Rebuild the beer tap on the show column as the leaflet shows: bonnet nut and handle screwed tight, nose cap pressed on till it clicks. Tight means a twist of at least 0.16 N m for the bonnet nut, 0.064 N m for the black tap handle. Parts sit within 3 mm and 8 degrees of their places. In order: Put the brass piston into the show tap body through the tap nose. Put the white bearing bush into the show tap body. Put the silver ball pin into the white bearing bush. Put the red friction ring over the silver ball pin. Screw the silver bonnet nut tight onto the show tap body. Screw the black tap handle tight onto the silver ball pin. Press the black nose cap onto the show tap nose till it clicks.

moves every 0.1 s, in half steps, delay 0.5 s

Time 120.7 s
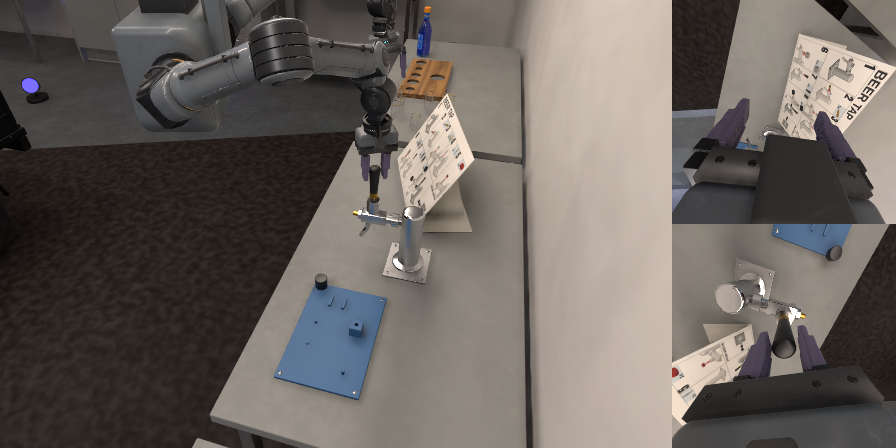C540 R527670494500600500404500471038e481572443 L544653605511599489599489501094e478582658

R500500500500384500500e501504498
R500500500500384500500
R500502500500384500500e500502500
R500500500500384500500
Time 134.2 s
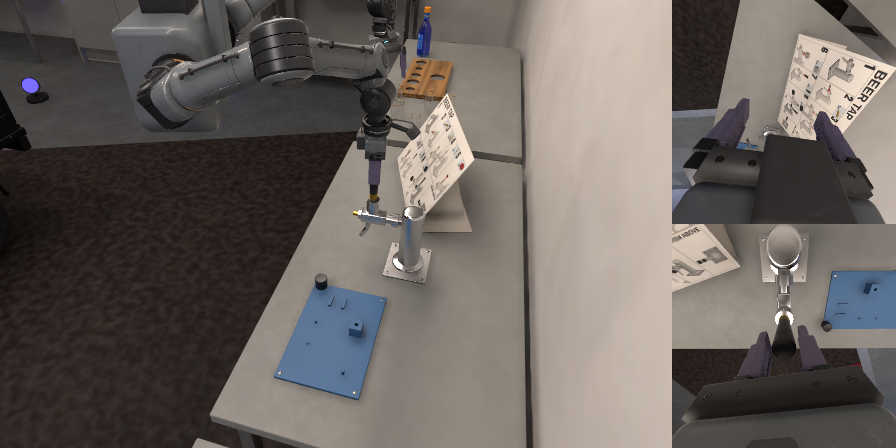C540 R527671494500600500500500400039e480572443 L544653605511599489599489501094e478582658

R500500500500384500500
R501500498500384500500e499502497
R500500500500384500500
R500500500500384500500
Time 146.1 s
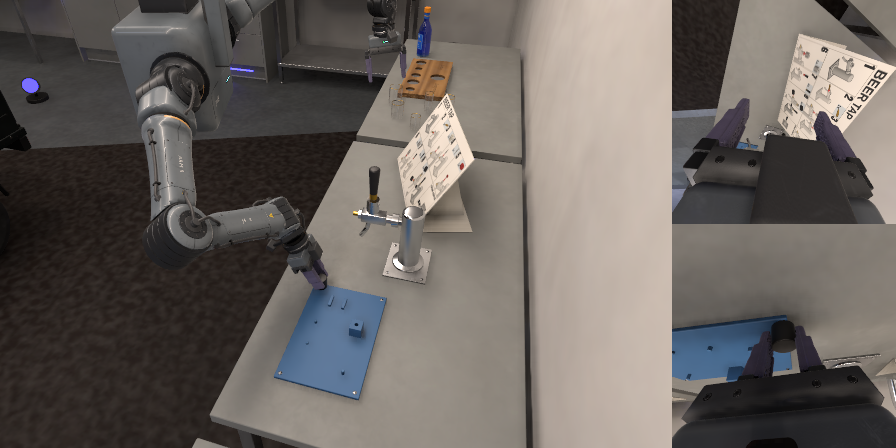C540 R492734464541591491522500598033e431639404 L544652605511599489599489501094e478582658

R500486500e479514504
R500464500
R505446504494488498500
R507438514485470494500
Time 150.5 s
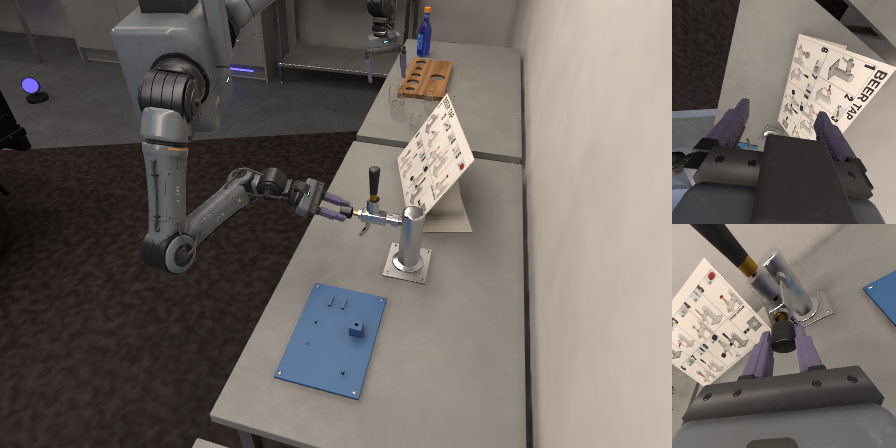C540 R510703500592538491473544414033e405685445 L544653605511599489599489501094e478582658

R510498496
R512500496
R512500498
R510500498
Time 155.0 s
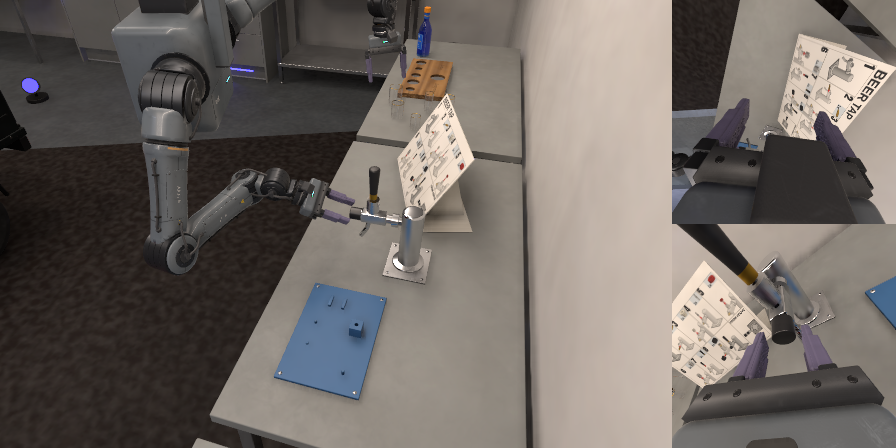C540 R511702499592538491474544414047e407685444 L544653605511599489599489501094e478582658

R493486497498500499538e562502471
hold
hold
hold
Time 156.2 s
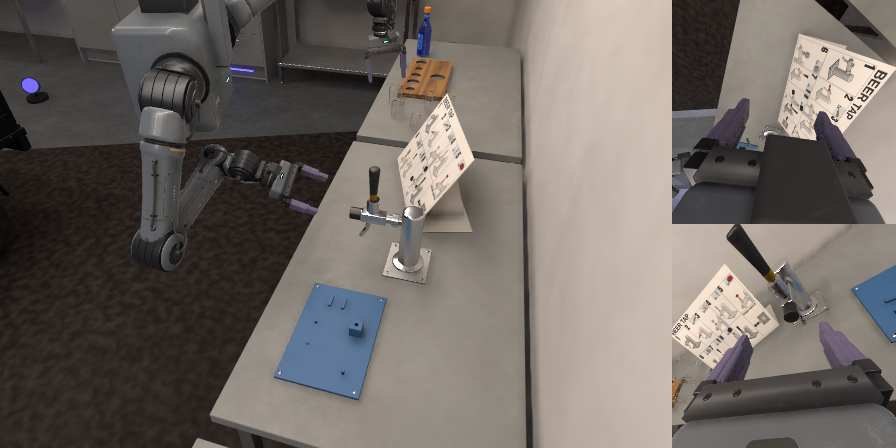C540 R493690503592538491474544414094e399685447 L544653605511599489599489501094e478582658

hold
hold
hold
hold
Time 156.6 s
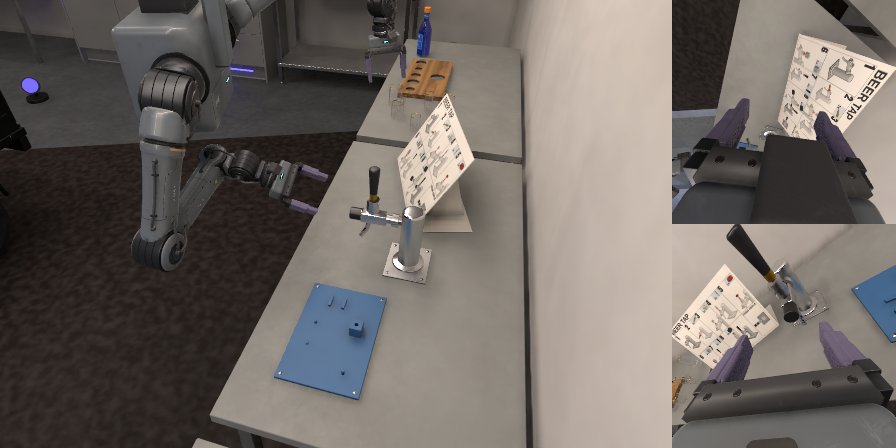C540 R493690503592538491474544414094e399685447 L544653605511599489599489501094e478582658

hold
hold
hold
hold
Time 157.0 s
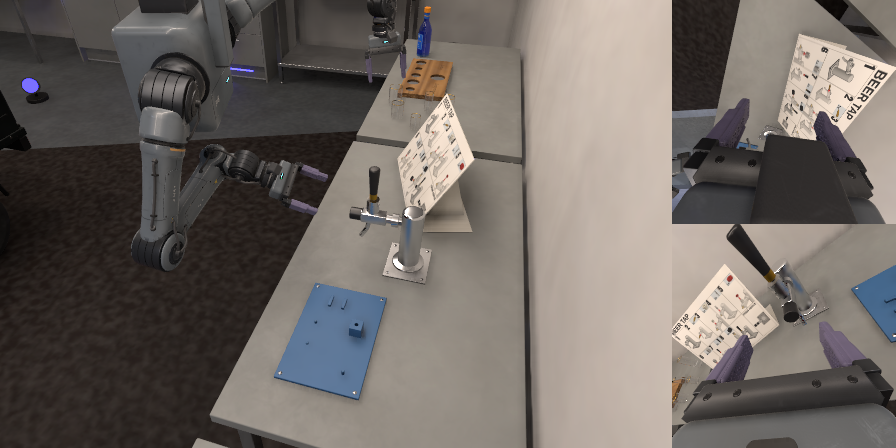C540 R493690503592538491474544414094e399685447 L544653605511599489599489501094e478582658

done
